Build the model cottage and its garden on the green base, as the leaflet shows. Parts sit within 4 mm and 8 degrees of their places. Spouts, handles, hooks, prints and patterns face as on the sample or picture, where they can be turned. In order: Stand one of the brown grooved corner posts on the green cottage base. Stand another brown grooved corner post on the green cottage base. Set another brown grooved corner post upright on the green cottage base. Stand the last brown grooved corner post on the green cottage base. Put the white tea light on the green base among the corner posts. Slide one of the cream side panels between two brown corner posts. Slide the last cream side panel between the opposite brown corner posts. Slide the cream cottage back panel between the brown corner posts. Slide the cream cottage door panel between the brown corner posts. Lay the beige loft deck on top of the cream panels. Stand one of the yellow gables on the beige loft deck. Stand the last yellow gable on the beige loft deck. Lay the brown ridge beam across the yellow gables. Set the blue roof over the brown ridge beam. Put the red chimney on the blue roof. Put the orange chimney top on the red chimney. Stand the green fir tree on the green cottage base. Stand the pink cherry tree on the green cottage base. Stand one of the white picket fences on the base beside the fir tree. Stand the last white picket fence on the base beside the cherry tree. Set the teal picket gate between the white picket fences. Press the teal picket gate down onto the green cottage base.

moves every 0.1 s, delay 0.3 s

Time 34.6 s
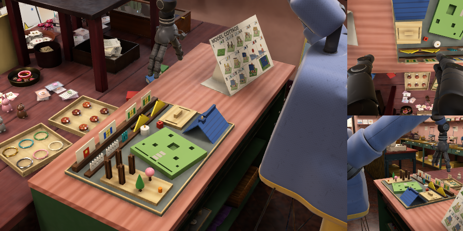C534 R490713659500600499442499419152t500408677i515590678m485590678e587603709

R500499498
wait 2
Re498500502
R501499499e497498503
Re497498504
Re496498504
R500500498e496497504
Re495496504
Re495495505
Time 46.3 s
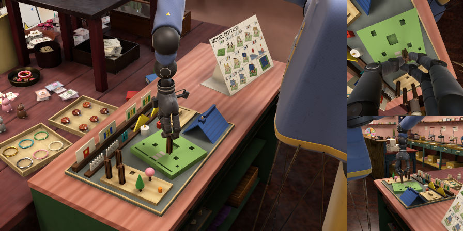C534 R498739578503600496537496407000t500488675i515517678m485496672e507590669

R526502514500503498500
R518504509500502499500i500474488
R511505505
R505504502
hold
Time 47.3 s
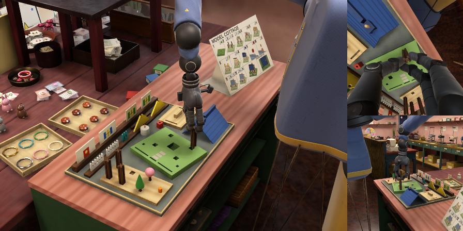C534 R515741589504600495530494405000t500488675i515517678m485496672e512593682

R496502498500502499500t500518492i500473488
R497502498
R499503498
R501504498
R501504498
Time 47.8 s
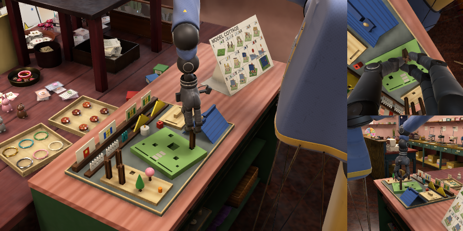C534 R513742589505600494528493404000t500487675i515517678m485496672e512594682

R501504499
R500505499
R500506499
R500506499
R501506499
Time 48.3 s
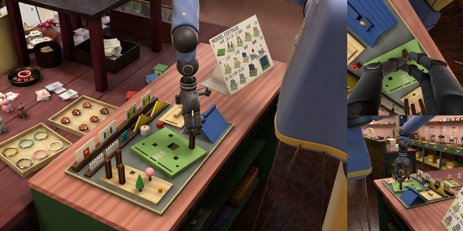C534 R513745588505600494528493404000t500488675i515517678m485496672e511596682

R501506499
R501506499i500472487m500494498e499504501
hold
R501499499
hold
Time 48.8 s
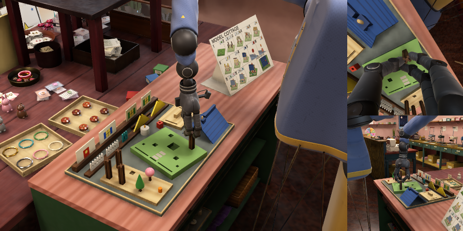C534 R513747588505600494528493404000t500488675i515517678m485496672e510598681

hold
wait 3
Rt500515494i500477490
R501499499t500506498i500491497m500498499
R501498499t500499500i500501500m500501500
R501497499t500498500i500502500m500502500
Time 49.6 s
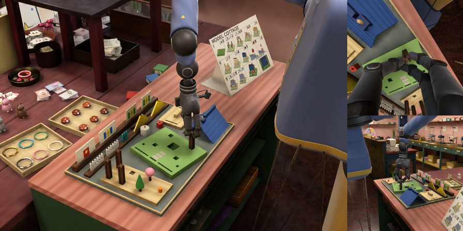C534 R513747588505600494528493404000t500487676i515517678m485496673e510598681

R501492498t500497499i500503499m500504500
R499486498t500496499i500503499m500505500
R491481495500499500500t500493500i500507499m500516503
R481479490500498500500t500494501i500504500m500520505
R469485485500497501500i500501500m500518504
R459493482501496501500t500498501i500498500m500511503
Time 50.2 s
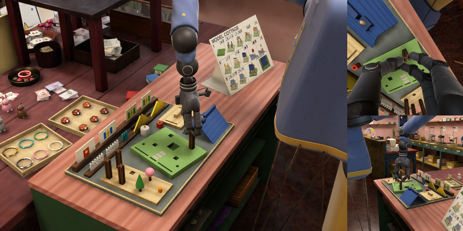C534 R512743588505600494528493404005t500483675i515521678m485500672e512594681

R451498478502494501500m500506501e486497471
R447499477502493502500m500503501e485497467
R447499477502492502500e486499467
R448498477501492503500e487501467
R447499477501493503500e487502466
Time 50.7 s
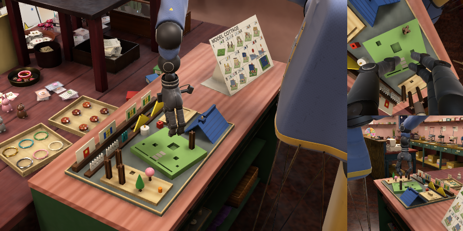C534 R491738579505600496536495407022t500477676i515523678m485521677e506590668

R448499477501493503500
R453499479501494503500
R459499482501495502500
R467501485501496502500
R475503488e494506480
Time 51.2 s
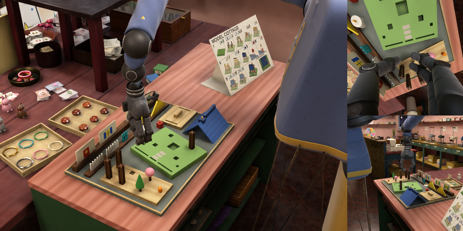C534 R462738567502600499549498413022t500477677i515522678m485521678e499591649

R485504492500499502500
R492505496
R497503499
hold
hold
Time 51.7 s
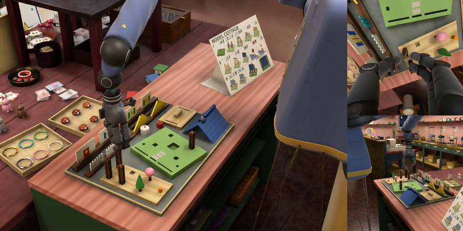C534 R447739561500600500554500416022t500477677i515522678m485521678e496594640

hold
hold
R501505498t500501500m500499500
R501511498500500499500t500506498i500496499m500496499
R501514499t500502500i500499500m500499500
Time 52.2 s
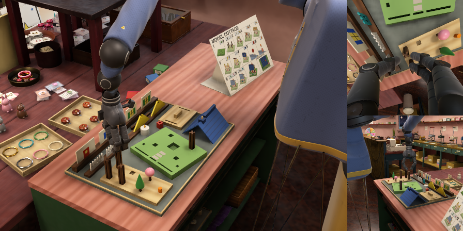C534 R447740561499600500554500416022t500477677i515522678m485521678e496594640

R501512499t500506498i500495499m500496499
R501509499t500498501i500500501m500501501
R501506499
hold
hold
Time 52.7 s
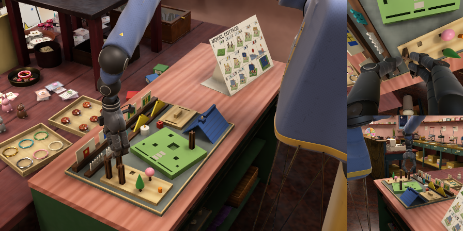C534 R447747561501600500554499416014t500482675i515519677m485518677e495599639

hold
Rt500505500i500494500m500495500
hold
Rt500505500i500494500m500494500
Rt500499500i500499500m500494500
Rt500499500m500494500
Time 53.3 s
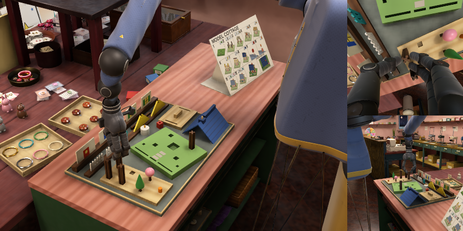C534 R447748561500600500554500416014t500481677i515518678m485518678e495600639

Rm500494500
Rt500501499i500498499m500499499
Rt500511496i500491497m500494497
Rt500520491i500484493m500488493
Rt500525488i500478491m500483492
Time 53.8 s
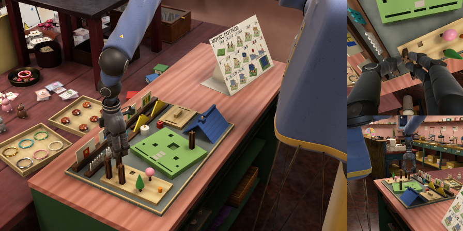C534 R447748561500600500554500416009t500481677i515516679m485510678e495600639

R501495499t500522489i500477490
R501488499t500520490i500476489
R504482502i500475489e504486504
R511479509500501500500
R520482517500502499500
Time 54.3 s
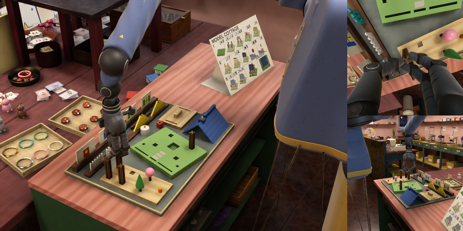C534 R447746561500600500554499416000t500487675i515517679m485498673e495599639

R527489526499504499500
R533496533499505498500e512496540
R537498537499506498500e515496544
R539499538499507498500e517499546
R540500538499508497500e519501547
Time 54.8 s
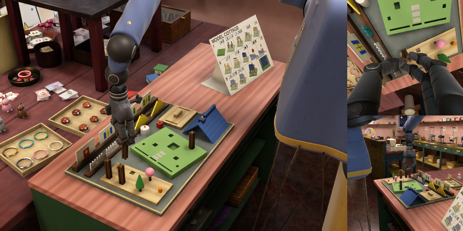C534 R456739570501600499550499413000t500487675i515517679m485498673e501591654

R540500537499507497500e521500547
R540499537499507497500e523501546
R537499535499507497500e523501542
R533500531499505498500e522502537
R528501525499504498500e519503530
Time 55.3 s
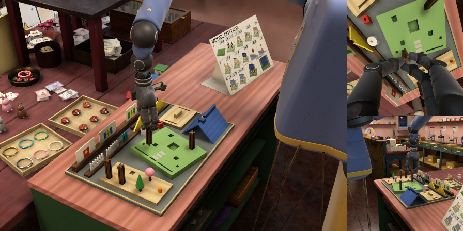C534 R478739592504600496538495408000t500487675i515517679m485498673e512590680

R522502520t500519491i500474488
R515504513500502499500
R509505508
R505504503
hold
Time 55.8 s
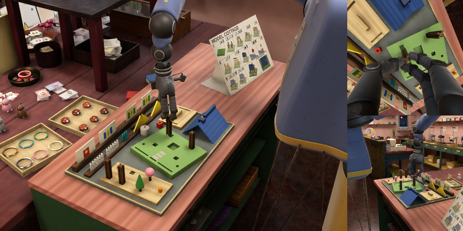C534 R493740607506600493530492405000t500487675i515517679m485498673e522591695

hold
R501499499
hold
R499500499
R497500498
R496501497500501499500
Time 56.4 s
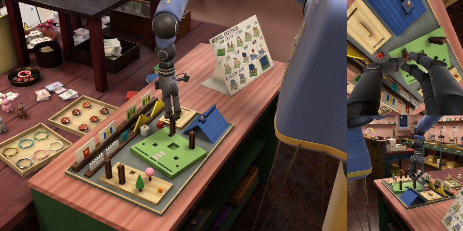C534 R494741609506600493529492405000t500487675i515517679m485498673e522592697

R496502497
R498503498
R500503499
R501503499
R501504499
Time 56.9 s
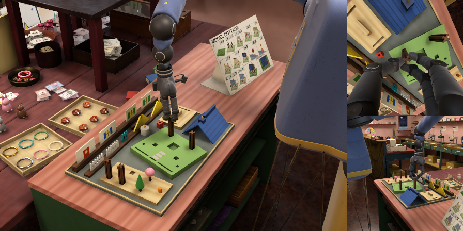C534 R492743608507600493528491404000t500487675i515517679m485498673e521593696

R501505499
R500506499t500518492i500473488
R500506499
R501507498
R502508498
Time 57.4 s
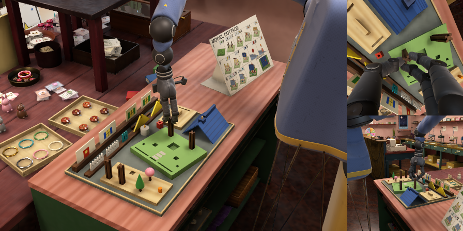C534 R492745609507600493528491404000t500487675i515517678m485498673e520595696

R502508499e498505499
hold
hold
hold
Rt500509496i500486494m500497498
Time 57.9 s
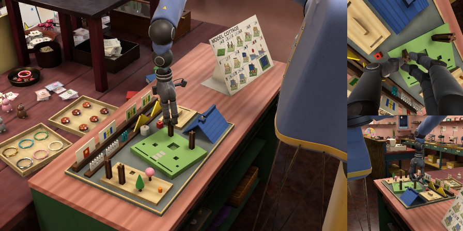C534 R492747609507599493528491404000t500487675i515516678m485498673e520596695

Rt500500499i500499500m500499500
R501501499t500498500i500501500m500502500
R501499498t500497500i500502500m500503500
R501492498t500497500i500503500m500504500
R500484496t500492500i500506499m500514502
R494482486500499501500t500492501i500506499m500517504
R486485474501498501500t500495502i500502500m500516504e487492479
R478491463501496501500i500499500m500510503e478495465
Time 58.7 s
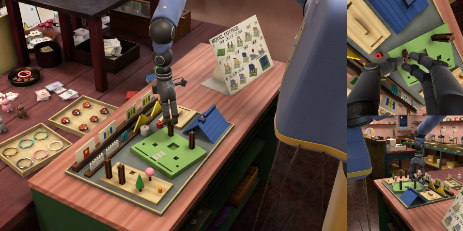C534 R492744608507600493528491404008t500482675i515521679m485504673e520594695

R473495455501495501500m500506502e475499459
R470497450502494501500e473502453
R469497447502493502500e473503447
R468496445501493503500m500501500e476502447
R468497446501493503500e478504444
